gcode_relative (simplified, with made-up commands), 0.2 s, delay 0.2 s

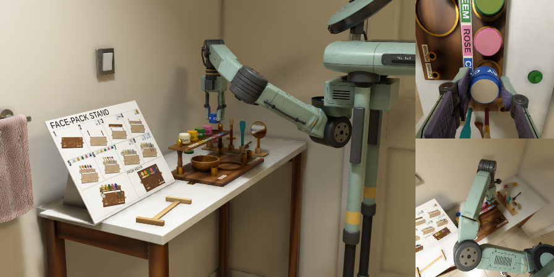R 663 4 978, -1 0 -100, 100 -2 -1, 38. Base. Camera -208 1742 1324, 45 -87 -22, -89 -46 0

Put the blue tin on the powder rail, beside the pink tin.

G91 G1 X-0.2 Y-0.5 Z-0.8 A0.0 B0.0 C0.0 S28.4
